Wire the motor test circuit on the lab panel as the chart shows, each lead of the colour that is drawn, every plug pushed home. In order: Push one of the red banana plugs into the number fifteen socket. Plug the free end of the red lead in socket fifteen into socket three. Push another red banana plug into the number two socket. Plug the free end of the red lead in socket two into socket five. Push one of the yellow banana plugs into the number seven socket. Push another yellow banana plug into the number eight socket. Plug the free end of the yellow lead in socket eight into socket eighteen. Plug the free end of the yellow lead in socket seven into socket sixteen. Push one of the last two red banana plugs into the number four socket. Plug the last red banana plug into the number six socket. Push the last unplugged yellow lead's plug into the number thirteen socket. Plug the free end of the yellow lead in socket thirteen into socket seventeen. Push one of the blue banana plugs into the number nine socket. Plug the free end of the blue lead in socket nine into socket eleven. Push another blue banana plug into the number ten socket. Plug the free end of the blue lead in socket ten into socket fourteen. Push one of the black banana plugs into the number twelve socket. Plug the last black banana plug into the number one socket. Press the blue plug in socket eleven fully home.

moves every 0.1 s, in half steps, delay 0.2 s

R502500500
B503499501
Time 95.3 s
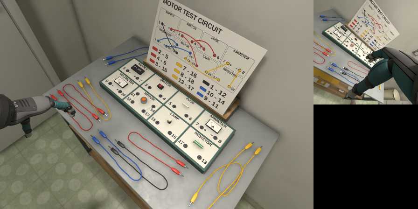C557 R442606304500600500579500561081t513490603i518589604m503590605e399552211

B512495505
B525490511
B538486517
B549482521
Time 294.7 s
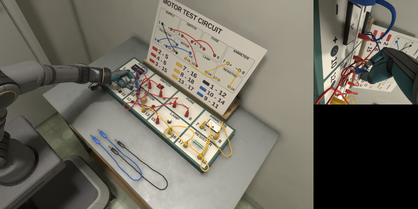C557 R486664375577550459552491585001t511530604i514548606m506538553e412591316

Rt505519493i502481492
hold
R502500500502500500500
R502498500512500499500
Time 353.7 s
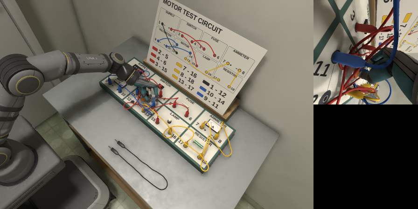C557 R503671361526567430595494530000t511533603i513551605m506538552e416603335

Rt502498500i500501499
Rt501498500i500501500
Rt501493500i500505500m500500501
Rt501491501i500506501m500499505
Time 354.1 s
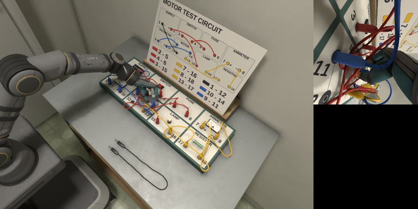C557 R503671361526567430595495531003t512530603i513553605m506538552e416602335

Rt500493501i500504500
R500494502t500497501i499500500m499500505
R495478514i500499500m499500505
R488454527502500500500m499500505
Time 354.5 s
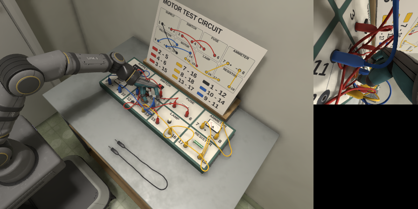C557 R503671361526567430595495531012t513523604i513558605m506537556e416602335

R480418541508498502500m500499503
R472392538516494507500m500500502
R466392504533486514500
R462410460549480521500
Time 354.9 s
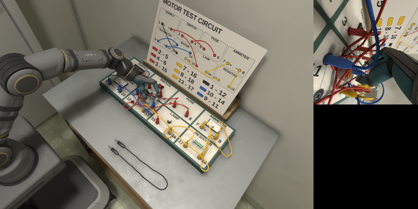C557 R502666364526568431595495531013t513522605i513557605m505537561e415601335

R460442424562476528500
R459466407568474532500
R462484404570474534500
R464492406568474534500
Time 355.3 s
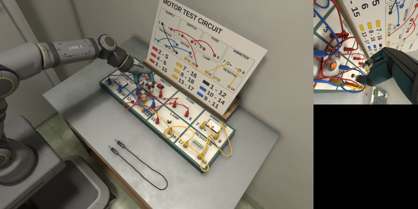C557 R496652362524582448592497538013t513522605i513557605m505537562e407590323

R468494404566476536500
R472494406564478536500
R474496406564476538500
R474496406566474542500
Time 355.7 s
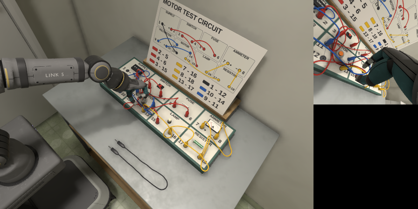C557 R490651349511598482587500550013t513522605i513557605m505537562e396583308

R474510406568472544500e545512455
R472530404567472548500
R472558404567474550500
R470584402565474554500
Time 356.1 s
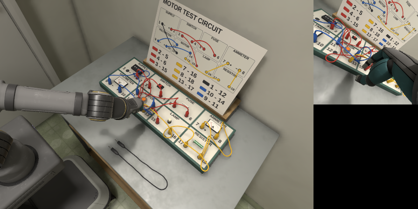C557 R485651335489599513580501560013t513522605i513557605m505537562e396583302

R470604402561474556500
R468614404557474557500
R469606414549476553500
R472592428539480546500
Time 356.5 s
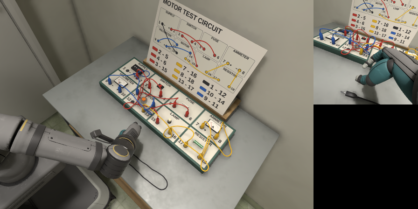C557 R479661322461583540571500570013t513522605i513557605m505537562e412589292

R481564451528486534500
R488538473
hold
hold
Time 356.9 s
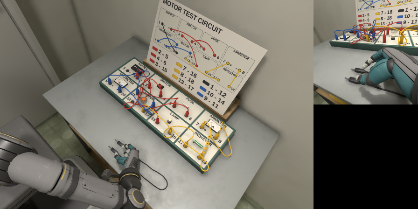C557 R475675310437559551563500578013t513522605i513557605m505537562e427605280

R500502500
hold
hold
R498502504
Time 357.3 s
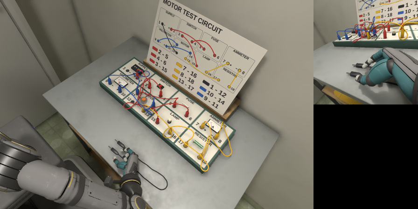C557 R474677309434555552562500579013t513522605i513557605m505537562e429608279

R494508508
R487514513
R483522519t500501500
R481524519t500506500i500495500
R483524517
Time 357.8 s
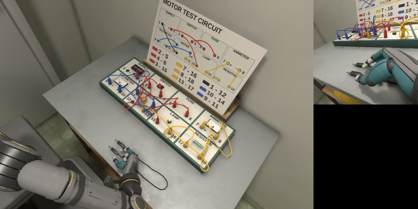C557 R473678309434555552562500579013t513522605i513557605m505537562e429608279

R487518513t500505500i500495500
Rt500505500i500494500
Rt499505500i500494500
Rt499505500i500494500
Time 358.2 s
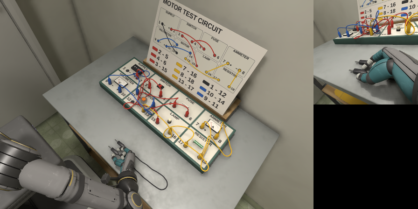C557 R470681312434555552562500579005t513527605i513553606m505537562e429607279

R498504502t500505498i501495498
R498504502t500512495i502489495m500500498
R498488504498500498500t501518492i503483492m500500497
R502460508496498496500
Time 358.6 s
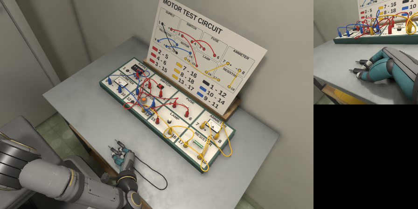C557 R470681312434555552562500579002t514529605i513550606m505537562e429607279

R505430524489494485500i503483493m500500497
R509410547478488471500t500511496i502488496
R512404569469484456500t499507498i501492498m500500497
R515406583461480448500t500509497i501490497
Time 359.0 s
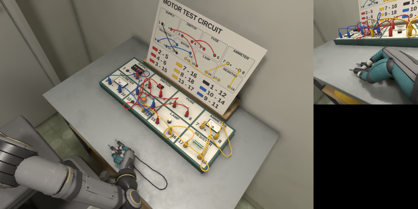C557 R470678313435557550561500579000t514531604i513549605m505537559e427604281

R515412589461480442500t500507498i501491497m500500497
R515416591462480440500
R511418589464480438500m500500498
R507422585466480436500i501492497m500500498
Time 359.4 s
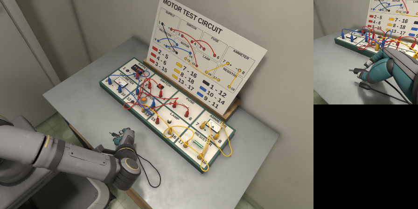C557 R472664323448579533554500584001t513530604i513550606m505537556e416592291

R501434580466478434500
R497452576468478434500
R496472574470478432500
R494486570472480432500
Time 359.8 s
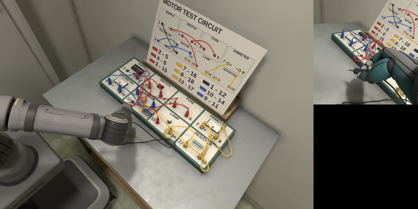C557 R474653336475596513544500590001t513529604i513549605m505537554e403585299

R494494570474480430500
R492498570476480430500t501509497m500501499
R496506572478480431500
R499518576480478431500t501508498
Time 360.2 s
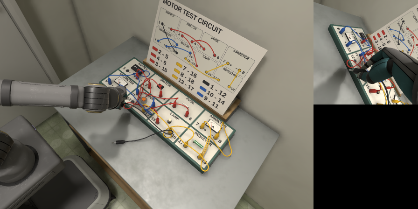C557 R475650346509600497534500594001t513529604i513549605m505537553e391582303

R506544566483482441500t502510497i502490497
R511576553488488459500t502511496i502488496
R522584541493494478500t501513495i502487495
R536570538t501515494i502485494
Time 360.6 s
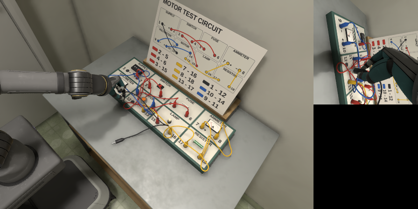C557 R475652357544589490523500597002t513530604i513550605m505538553e385581305

R536544534t501516494i503484493
R527520524500500498500t501517494i503483493
R515508513
Rt500512496i502488496
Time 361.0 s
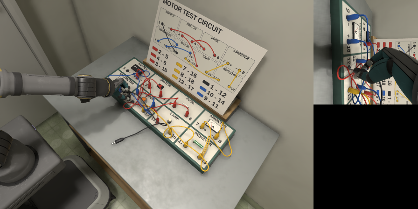C557 R479663363553584488521500598001t514530604i513549605m505538552e394583306

Rt499507498i501492498
hold
Rt500508497
hold
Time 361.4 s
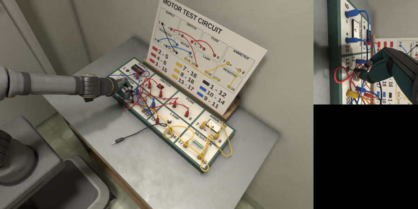C557 R481664365553584489521500598001t514530604i513550606m505538552e397583307

R500500500500500496500
R500502500500500494500
R500506500
R500508500500500496500
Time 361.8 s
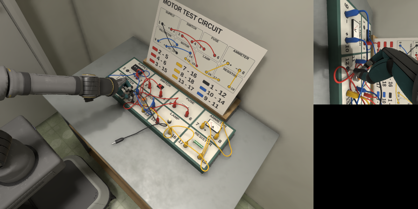C557 R481664365554584489521500598002t513530604i513550606m505538552e397583307

R502512500
R502512500
R502514500
R500516500
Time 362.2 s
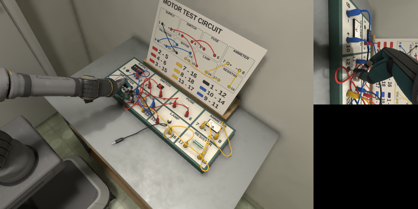C557 R481665365556582489521499598002t513530604i513550606m505538552e397583306

hold
hold
Rt501510497i502489496
Rt501512496i502487495
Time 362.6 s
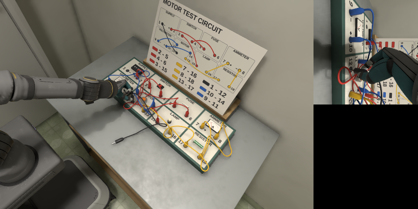C557 R481667365556582489521499598001t513530604i513550606m505538552e400584305

Rt501514496i503485495
Rt501515495i503484494
Rt502521492i504479491m500500501
R502504500t504531484i506469482
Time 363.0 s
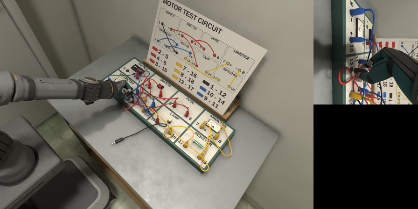C557 R481667365556582489521499598001t513530604i513549606m505538552e400584304

R502506500t505534480i507466478
R502512500t503528486i506471484
R502518500m500500499
R500522500t504531483i507468481
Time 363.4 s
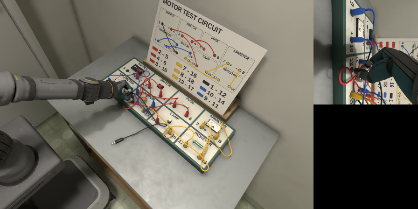C557 R481667365556582489521499598000t513531604i513549606m505538553e400584304

R500526500t506534480i508465478
R502528500t506534480
R504528500
hold
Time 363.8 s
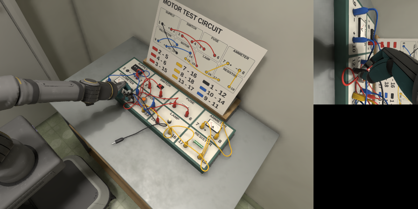C557 R481669365556582489521499598000t512532604i513549606m505538552e403585302

hold
R504510500t506525488i505474486m500499502
R504498500t504506497i502492496m500497504
R504496500t503492501i500506500m500500506
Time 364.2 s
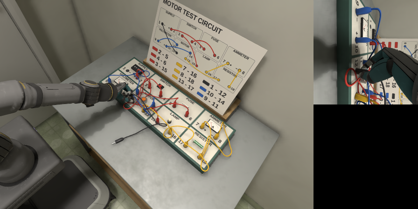C557 R481671365557582489521499598000t510532604i513549606m505538552e406586300

Rt503490501i499508500m500500508
Rt503490501i499509500
Rt501494500i499507500
Rt500498500
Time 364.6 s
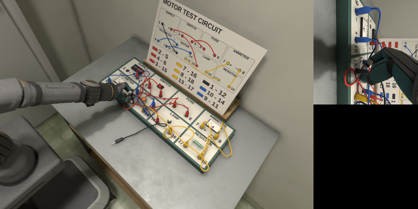C557 R481670365556582489521499598006t512526604i513553605m505537558e404585301

hold
hold
R500496500t500501500i500498500
R490480501
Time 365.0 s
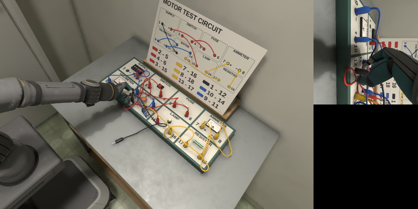C557 R481670365556582489521499598015t513521605i513559605m505537562e404585301

R480456505
R466420504502498504500
R456392499503496510500i500499500
R465394474504490528500
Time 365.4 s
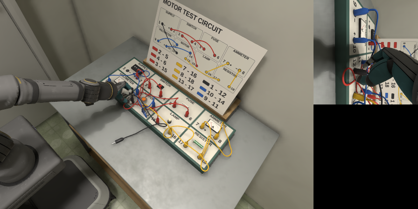C557 R480668365556582489521499598013t513522605i513558605m505537562e401584303

R481416445505484548500
R499448424506478564500
R509472412508476573500
R513486411505474576500e601518478
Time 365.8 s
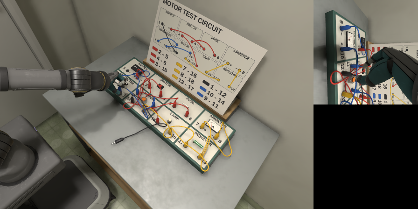C557 R474653363548587493516499599013t513522605i513557605m505537562e387582306

R515496409503474578500
R517502409501472578500
R517512411499472578500
R517534411495472578500
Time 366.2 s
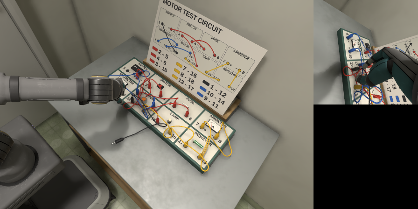C557 R475650351513599500504499600013t513522605i513557605m505537562e398583303

R515562413493472578500
R513596421492474574500
R512622429490478566500
R507622444491482554500
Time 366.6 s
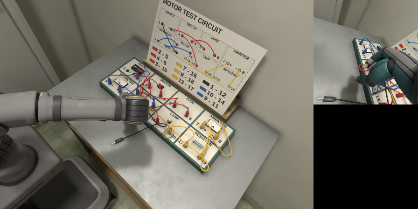C557 R476653338473596497489500599013t513522605i513557605m505537562e419593300

R505608456492486540500
R502572472494490526500
R501540484
hold
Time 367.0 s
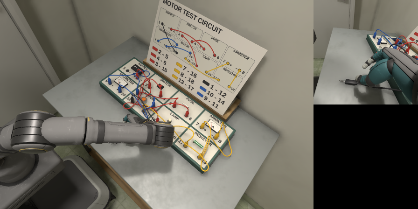C557 R477670328446583488479500598013t513522605i513557605m505537562e436610298

hold
hold
hold
R496506502
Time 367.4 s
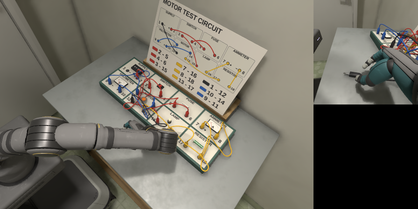C557 R477675325441580486476500597013t513522605i513557605m505537562e439615299

R492514500
R486524499
R484532499t500503500i500498500
R484532499500498500500t500505500i500496500
R486530499i500496500
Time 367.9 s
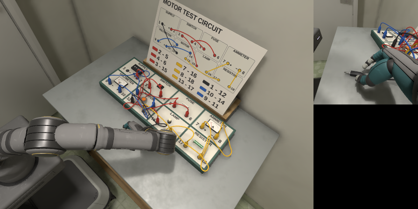C557 R475677325441580486476500597013t513522605i513557605m505537562e439615298

Rt499505500i500495500
R494510500t499505500i500495500
Ri500495500
Rt499505500i501495500
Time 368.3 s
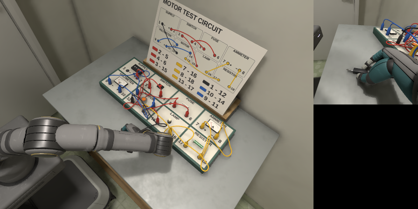C557 R473681325441580485476500597005t514527605i513553605m505537562e439615298

Rt500504499i501496499
R498500500t500511496i502490496m500500498
R498478504500500498500t501517493i503484493m500500497
R499448510502502496500t500518493
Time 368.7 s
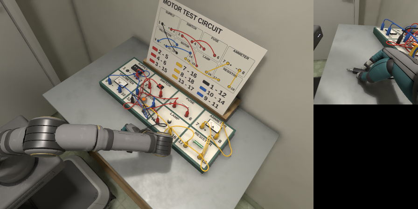C557 R473681325442580485475500597003t514528605i513550606m505537562e439615298

R498404530505504484500t500515495i502486495m500500497
R499372550510506475500t500509497i500491497m500500497
R496358574512508461500t500507498i499493498
R494360594515510451500m500500497
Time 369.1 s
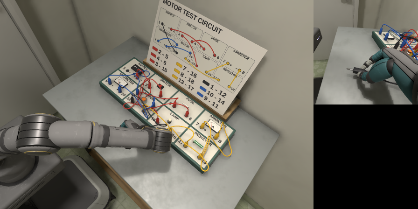C557 R473673327444582487476500597001t513530604i515549605m505537558e436611298

R493388610518512441500
R493420622518514435500t501509497i502491497m500500498
R493454626518516431500t501511496i502489496m500500498
R490476630518516429500t501512496i502488496
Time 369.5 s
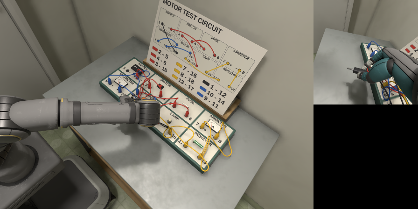C557 R473654341467594496481498598001t513530605i513550606m506537555e424597300

R490490630518518429500t501514495i502486495m500501498
R492498630516518429500t501516494i502485494
R492500630514518427500t502517493i503483493
R492502630512520427500
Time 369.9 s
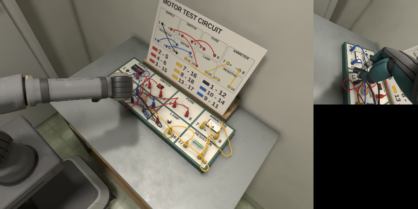C557 R473650361502600507488493599001t514530604i513549605m506538553e409587304

R492504632512520427500
R492504632510522426500
R494506632508522426500
R494510628506522428500
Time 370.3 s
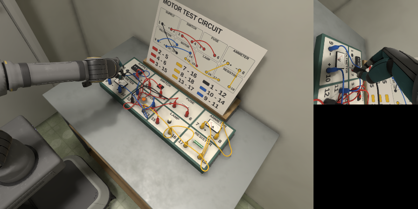C557 R473650381539591512494490599001t515530604i513549605m506538553e399584307

R493532620506522432500
R494556608506518440500
R493576578504514458500
R495582546
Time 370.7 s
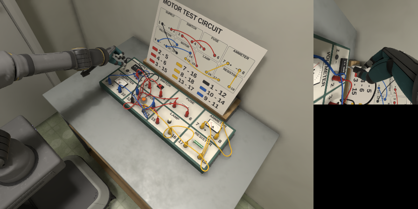C557 R473652400570571508502487599001t515530604i513549605m506538553e400584311

R497564520
Rt499514495i502485494
R500516502t499508498i502491497
Rt498507498i501492497
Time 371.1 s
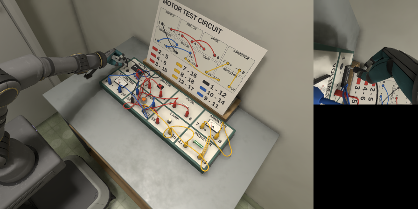C557 R472663407580560506504485599001t515530604i513549605m506538553e412591318

hold
hold
Ri501493498
hold
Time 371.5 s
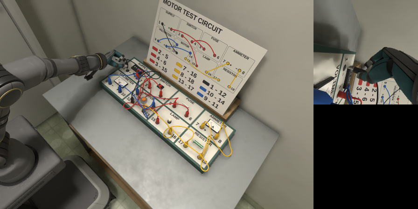C557 R472664407580560506504485599002t514529605i513549605m506538553e413592318

hold
hold
hold
R502502500496500496500
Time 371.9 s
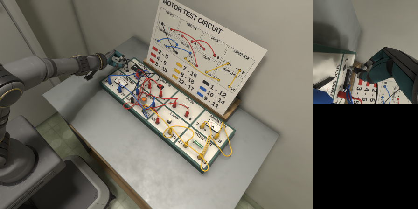C557 R472664407580560506504485599002t513529604i513550605m506538553e413592318

R502506500494500494500
R502508500
R500510500496500498500t501508497i501492497
R500512498
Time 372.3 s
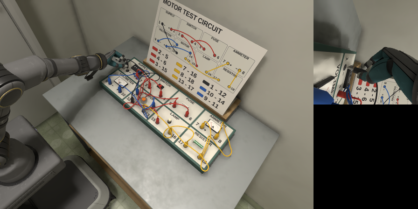C557 R472664407581558505504486599002t513529604i513550605m506538553e413592319

R500514500498500500500
R500514500
R500514500498500498500
R500510500
